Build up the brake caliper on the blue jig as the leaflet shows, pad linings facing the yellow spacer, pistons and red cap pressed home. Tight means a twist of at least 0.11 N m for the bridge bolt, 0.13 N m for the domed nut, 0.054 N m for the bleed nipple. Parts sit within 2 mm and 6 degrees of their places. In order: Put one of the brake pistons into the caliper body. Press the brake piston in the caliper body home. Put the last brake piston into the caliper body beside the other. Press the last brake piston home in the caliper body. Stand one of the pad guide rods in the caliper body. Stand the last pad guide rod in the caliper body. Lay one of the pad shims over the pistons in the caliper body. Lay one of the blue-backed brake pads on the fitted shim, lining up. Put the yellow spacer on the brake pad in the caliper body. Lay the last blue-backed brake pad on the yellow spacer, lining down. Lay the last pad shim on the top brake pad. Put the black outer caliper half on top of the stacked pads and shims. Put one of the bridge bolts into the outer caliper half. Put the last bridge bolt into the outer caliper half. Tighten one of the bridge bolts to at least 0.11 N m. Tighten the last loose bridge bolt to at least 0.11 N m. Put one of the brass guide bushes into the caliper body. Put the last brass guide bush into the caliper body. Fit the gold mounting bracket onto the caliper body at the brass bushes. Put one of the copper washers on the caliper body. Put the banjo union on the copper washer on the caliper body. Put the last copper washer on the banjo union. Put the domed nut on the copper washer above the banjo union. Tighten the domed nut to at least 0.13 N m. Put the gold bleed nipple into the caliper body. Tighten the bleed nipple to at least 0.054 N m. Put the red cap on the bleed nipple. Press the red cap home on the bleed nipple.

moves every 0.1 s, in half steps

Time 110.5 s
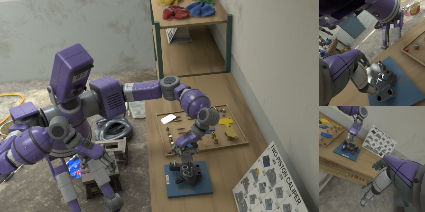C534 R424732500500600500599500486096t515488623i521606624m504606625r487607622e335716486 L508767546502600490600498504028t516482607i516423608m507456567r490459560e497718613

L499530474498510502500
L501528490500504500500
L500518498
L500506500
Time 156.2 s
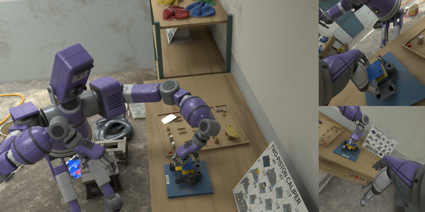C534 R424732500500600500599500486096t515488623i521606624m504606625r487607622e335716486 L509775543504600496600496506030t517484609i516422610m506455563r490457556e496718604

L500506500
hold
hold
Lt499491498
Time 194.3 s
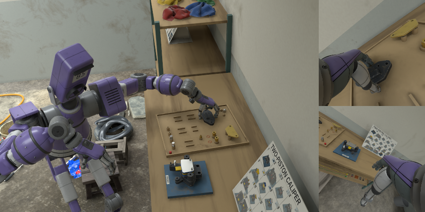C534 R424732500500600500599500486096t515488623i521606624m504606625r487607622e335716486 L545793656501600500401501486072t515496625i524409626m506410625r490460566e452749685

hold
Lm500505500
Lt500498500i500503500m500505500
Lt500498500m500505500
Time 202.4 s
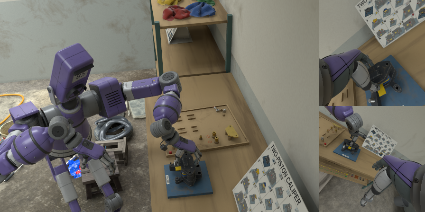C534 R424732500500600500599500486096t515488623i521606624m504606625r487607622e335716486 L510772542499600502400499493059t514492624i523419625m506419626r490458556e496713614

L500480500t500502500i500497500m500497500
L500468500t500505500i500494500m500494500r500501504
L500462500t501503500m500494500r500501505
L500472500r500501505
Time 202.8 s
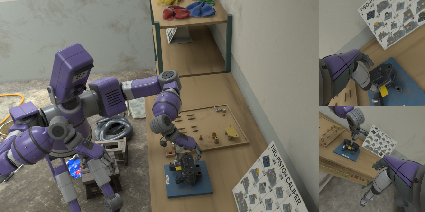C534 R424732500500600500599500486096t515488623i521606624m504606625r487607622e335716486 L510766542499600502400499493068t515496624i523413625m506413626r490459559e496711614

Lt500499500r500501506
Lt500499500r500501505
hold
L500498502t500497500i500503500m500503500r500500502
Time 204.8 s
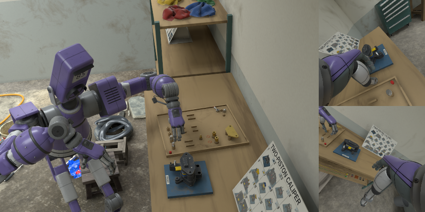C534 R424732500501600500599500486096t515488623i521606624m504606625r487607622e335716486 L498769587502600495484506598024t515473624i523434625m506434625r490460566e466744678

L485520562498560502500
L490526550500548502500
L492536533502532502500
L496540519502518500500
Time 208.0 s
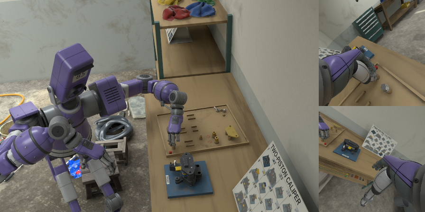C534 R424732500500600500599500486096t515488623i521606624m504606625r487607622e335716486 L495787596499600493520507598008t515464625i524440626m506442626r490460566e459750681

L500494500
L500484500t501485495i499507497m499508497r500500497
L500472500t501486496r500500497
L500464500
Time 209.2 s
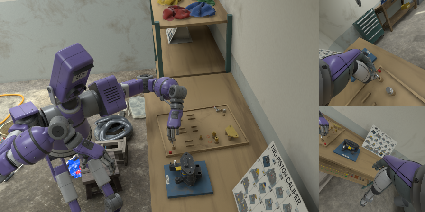C534 R424732500500600500599500486096t515488623i521606624m504606625r487607622e335716486 L495778596499600493520507598005t516462624i524441625m506443626r490459557e461749680

hold
Lr500499499
Lt500490497m499505497
L500490498500498500500
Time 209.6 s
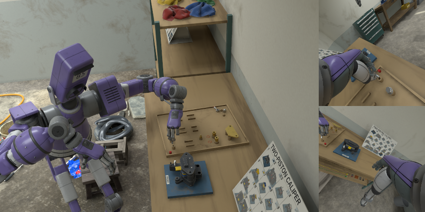C534 R424732500500600500599500486096t515488623i521606624m504606625r487607622e335716486 L495778596499600493520507598006t516462624i524441625m506443626r490457556e461749680

L502470496500496500500
L502458486500488500500
L507456471500478500500
L511464454500464500500
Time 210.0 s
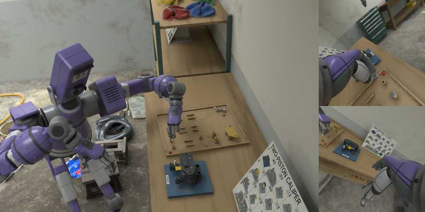C534 R424732500500600500599500486096t515488623i521606624m504606625r487607622e335716486 L495771593499600493512507599005t516462624i524441625m505442625r490457556e463747679

L513472442500452502500
L514476432500444500500
L516476428500440500500t500490496i499505498m500506497
L516476428498438500500t500488496i499506498m500507497
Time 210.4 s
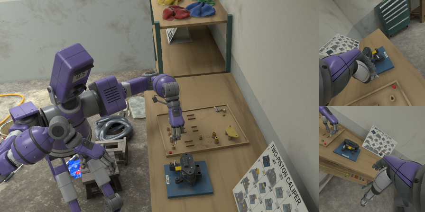C534 R424732500500600500599500486096t515488623i521606624m504606625r487607622e335716486 L499766580501600494474506596005t516462624i524441625m505442625r490457556e471741674

L516478428498440500500t500487496m500508497
L518476425498438498500
L518476427500440498500i498506498
L516476428500440500500
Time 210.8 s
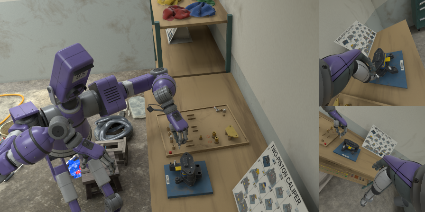C534 R424732500500600500599500486096t515488623i521606624m504606625r487607622e335716486 L502761565505600495436507577005t516461624i524441625m505442626r490457556e484730661

L516478428500438500500
L516478428498438498500e546436380
L518476427498440498500e534442377
L516476426498438500500
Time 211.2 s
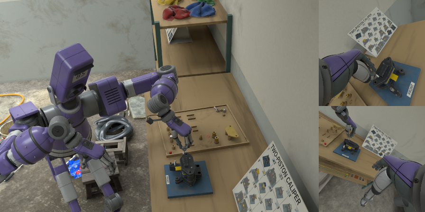C534 R424732500500600500599500486096t515488623i521606624m504606625r487607622e335716486 L506756550506600497410507543005t516461624i524441625m505443626r490457556e494716637

L516476428500440500500
L516480428500442500500
L516484432500444498500
L513500442500450498500
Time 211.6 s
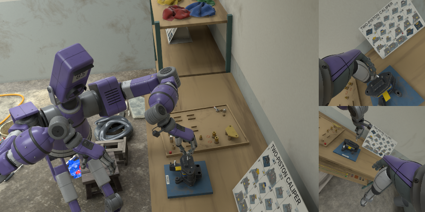C534 R424732500500600500599500486096t515488623i521606624m504606625r487607622e335716486 L509752536507600500400507502005t516461624i524441625m505443626r490457556e494706611

L510526450500460498500
L508544467500472500500
L504544481e498522466
L502532496500496498500
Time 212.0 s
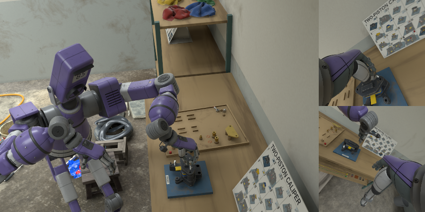C534 R424732499500600500599500486096t515488623i521606624m504606625r487607622e335716486 L511759528507600502402507481005t516461624i524441625m505443626r490457556e492707598

L500520500t498492497i499504499m501506497
hold
L500502500
L500502500
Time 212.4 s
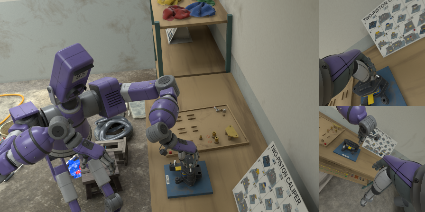C534 R424732500500600500599500486096t515488623i521606624m504606625r487607622e335716486 L511762528508600501402508480006t516462624i524441625m506442626r490457556e492709597

hold
L500500500
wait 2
L500500500502500504500
L500500498507500505500
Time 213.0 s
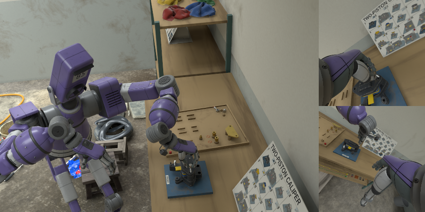C534 R424732500500600500599500486096t515488623i521606624m504606625r487607622e335716486 L511762528507600502402507480006t516462624i524441625m506442626r490457556e492709597

L500500498509500505500
L500500498509500505500
L500500500509500505500
L498500498509500505500
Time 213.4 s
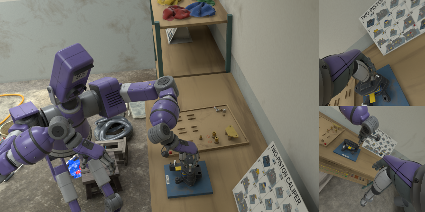C534 R424732500500600500599500486096t515488623i521606624m504606625r487607622e335716486 L511762528503600508402505481006t516462624i524441625m506442626r490457556e492708594

L498500498506500503500
L500498500504500502500
L500500500502500502500
hold
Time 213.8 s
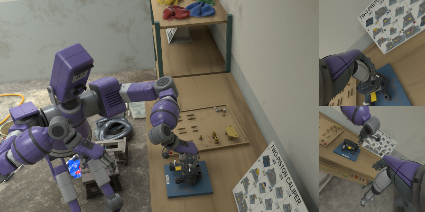C534 R424732500500600500599500486096t515488623i521606624m504606625r487607622e335716486 L511762528502599512402504481006t516462624i524441625m506442626r490457556e491708593

L500500500
hold
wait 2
L500500500502500498500
L500504500
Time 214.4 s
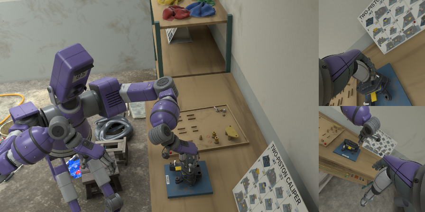C534 R424732500500600500599500486096t515488623i521606624m504606625r487607622e335716486 L511762528502599512402504481006t516462624i524441625m506442626r490457556e491708593

L500506500
L500508500
L500508500
hold
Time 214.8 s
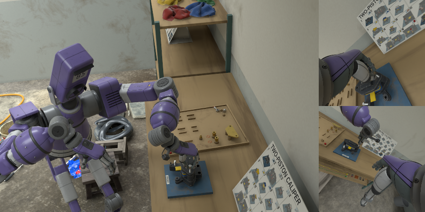C534 R424732500500600500599500486096t515488623i521606624m504606625r487607622e335716486 L511763528502599512402505481006t516462624i524441625m506442626r490457556e491708592

hold
hold
L500508500t500491497
L500514500
L502518500
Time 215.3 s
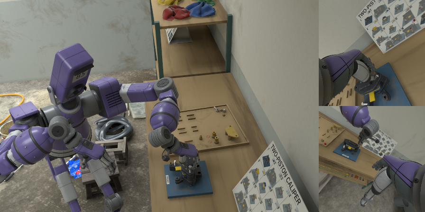C534 R424732500500600500599500486096t515488623i521606624m504606625r487607622e335716486 L511765528502599512402505481006t516462624i524441625m506442626r490457556e491709592

L502514500
L500508500
hold
hold
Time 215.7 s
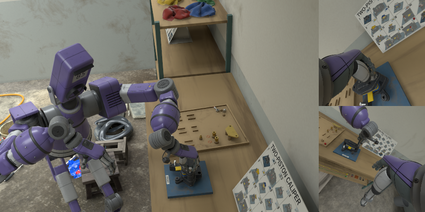C534 R424732500500600500599500486096t515488623i521606624m504606625r487607622e335716486 L511767528502599512402505481006t516462624i524440625m506442626r490457556e491710592

L500508500
L500512500
L500510500
hold
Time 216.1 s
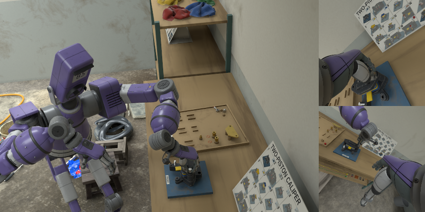C534 R424732500500600500599500486096t515488623i521606624m504606625r487607622e335716486 L511768528502599512402505481006t516462624i524441625m507442626r490457556e491710592

Lt500489496
Lt500487495i499505498m499507496
L500502498500508500500t500485495i499506498m499508496
L500502500500546500500t500485494
L500502502498588502500e524506586
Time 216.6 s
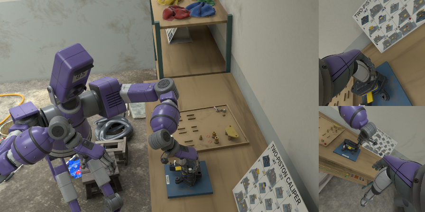C534 R424732500501600500599500486096t515488623i521606624m504606625r487607622e335716486 L511768528504599512400505493005t516462624i524441625m505443625r490457556e492710595

L500502502498610502500m500508496
L502502502500618502500
L502502502500618500500
L502500502498614500500e505530596
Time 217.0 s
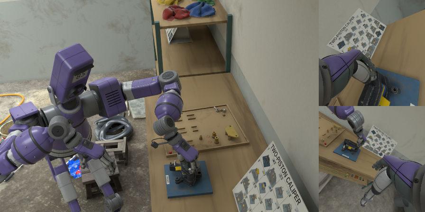C534 R424732500501600500599499486096t515488623i521606624m504606625r487607622e335716486 L511768529510599507426503567005t516462624i524442625m505443625r490457556e496713617

L502502502498604502500
L502502502500594502500e497508545
L502502500500586500500
L504500500498582500500
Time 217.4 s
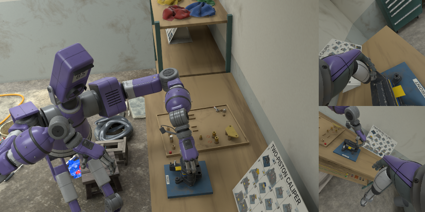C534 R424732500501600500599500486096t515488623i521606624m504606625r487607622e335716486 L511769529512599499485503599005t516462624i524442625m505443625r490457556e496716627

L504500500498584502500
L504500498500588502500
L504500498500590500500
L504500496498596500500
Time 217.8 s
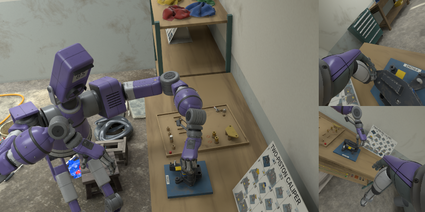C534 R424732500500600500599500486096t515488623i521606624m504606625r487607622e335716486 L512769529508599493544503590005t517462624i524441625m506444625r490457556e497718622

L504500496498606502500
L502500496500604502500
L500500496500564502500
L498498496500524500500
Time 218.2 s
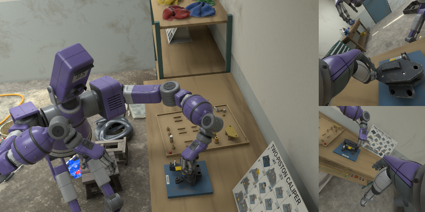C534 R424732500500600500599500486096t515488623i521606624m504606625r487607622e335716486 L512769529501599489589504546004t517462624i524441625m506444625r490457556e496720603

Lt497485495i498506498m500506498
hold
Lt498490497i499505499m500504498
L498500496500502500500t500497499i500501500m500501499
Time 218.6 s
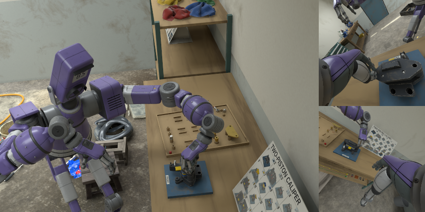C534 R424732500500600500599500486096t515488623i521606624m504606625r487607622e335716486 L512768529501599488590504544005t517462624i524441625m505444625r490457556e496720602

Lt500500499i500499500m500499500
L500500496502500500500t500501500i500498500m500498500
L500496498502498500500t500501500i500498500m500497500
L498478498t499502500i500498500m500497500
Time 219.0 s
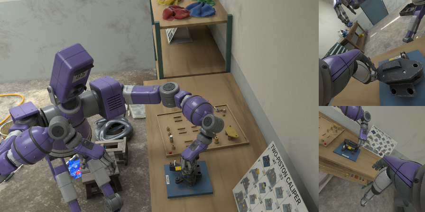C534 R424732500500600500599500486096t515488623i521606624m504606625r487607622e335716486 L512768528501599489590504544010t518465624i524438625m505442625r490457556e495720601

L498458502t499506500i500494500m500492500r500501502
L497446506t498509500i500493500m500492500r500501505
L496450519500496502500t498507500i500496500r500503507
L492472537500490502500m501497500r500502506e508498555
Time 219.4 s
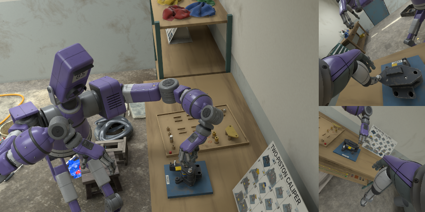C534 R424732499500600500599500486096t515488623i521606624m504606625r487607622e335716486 L511758531501599489589504546025t516473624i524432625m506434625r490459561e495716603

L489496558502484502500i499501500r500501505
L485516576502480502500
L480522591502476504500r500500502
L479526599502476504500
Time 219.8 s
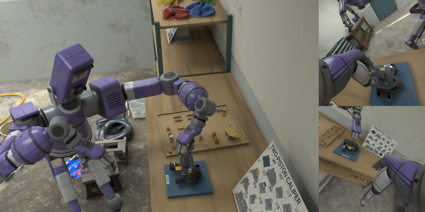C534 R424732500501600500599500486096t515488623i521606624m504606625r487607622e335716486 L508761547501600490581504559025t516473624i523433625m506433625r490460565e497719624

L478528601502474504500r500500501
L478528601502474504500
L477528599502476504500
L477526597502476504500
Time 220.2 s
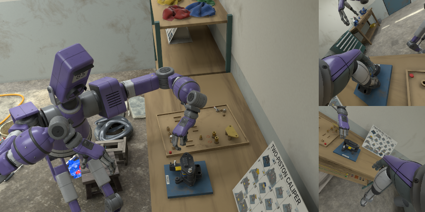C534 R424732500501600500599500486096t515488623i521606624m504606625r487607622e335716486 L503767568501600492568505573025t516473624i523433625m506433625r490460566e491725649

L477526599503474506500
L479526599503474506500e440532592
L479528599502474504500e430526589
L479526599502476504500e423528581
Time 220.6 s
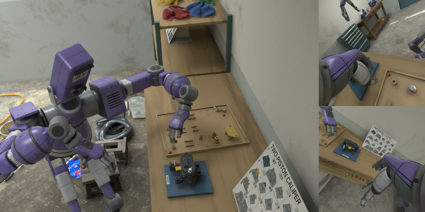C534 R424732500501600500599500486096t515488623i521606624m504606625r487607622e335716486 L499772589500600493553506585025t516473624i523433625m506433625r490460566e477732670

L479526599502476504500e418528574
L479526595500476504500e413528566
L480524587500478504500e421520551
L485518564500484504500e438510537
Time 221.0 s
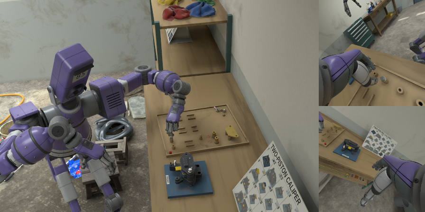C534 R424732500500600500599500486096t515488623i521606624m504606625r487607622e335716486 L494777608498600493538507592025t516473624i523433625m506433625r490460566e460737684

L491512543502490504500e462506521
L497506523502494502500
L499504510
L500500504
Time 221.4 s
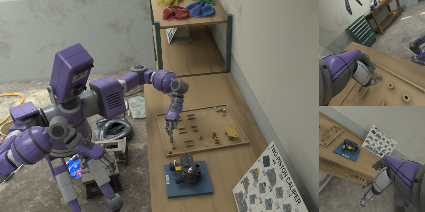C534 R424732500500600500599500486096t515488623i521606624m504606625r487607622e335716486 L494779612498600494535506594025t516473624i523433625m506433625r490460566e454738687

hold
L500500500
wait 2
L500502498
L497508492
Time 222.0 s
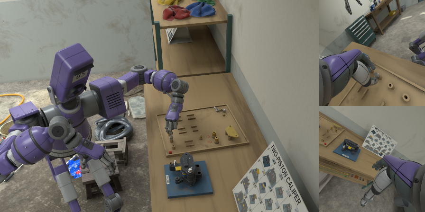C534 R424732500500600500599500486096t515488623i521606624m504606625r487607622e335716486 L493779612498600494535506594025t516473624i523433625m506433625r490460566e454738687

L494516485498500500500
L494524487
L497528494
L498528500
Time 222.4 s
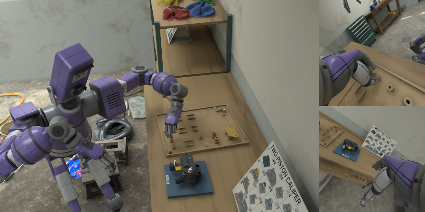C534 R424732500500600500599500486096t515488623i521606624m504606625r487607622e335716486 L493784610497600493535507593025t516473624i523433625m506433625r490460566e454739686

L500524500
L500516500
hold
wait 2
Lt499495500i500505500m500505500
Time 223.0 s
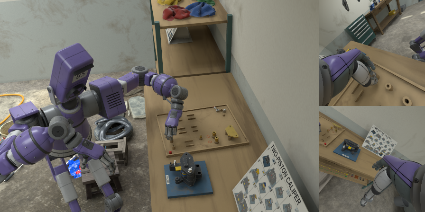C534 R424732500500600500599500486096t515488623i521606624m504606625r487607622e335716486 L492787610498600493535507594025t516473624i523433625m506433625r490460566e454740686

hold
Li500505500m500505500
Lt500496500i500505500m500505500
Lt500496500i500505500m500505500
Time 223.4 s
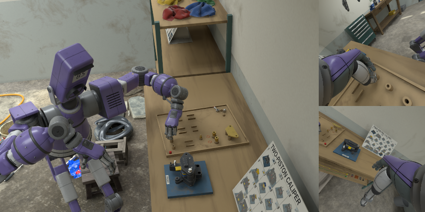C534 R424732500500600500599500486096t515488623i521606624m504606625r487607622e335716486 L492787610498600493535507594014t515468624i523439625m506439625r490460566e454740686

Lt500496500i500505500m500505500
Lt500496500i500505500m500501500
Lt500501500i500505500
Li500506500
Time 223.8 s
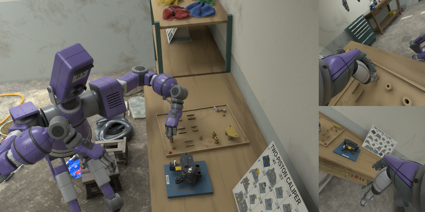C534 R424732500500600500599500486096t515488623i521606624m504606625r487607622e335716486 L492787610498600493535507594009t515466625i524444626m507441626r490460566e454740686

Lt501494498i499502499m500505498
Lt501488497i499503498m499507498r500500497
Lt501487497i499503498
L500494500t501489497i499505498r500500497
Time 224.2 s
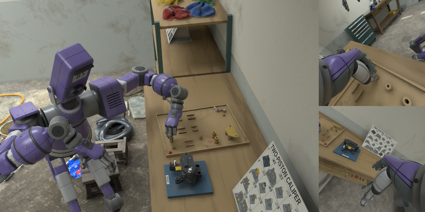C534 R424732500500600500599500486096t515488623i521606624m504606625r487607622e335716486 L492787610498600493535507594006t515465624i524445625m506442626r490460564e454740686

L500484500m500506497r500500497
L500472500t500491497m500507497r500500497
L500464500e500492502
L500468500i499504498r500500497e500492502
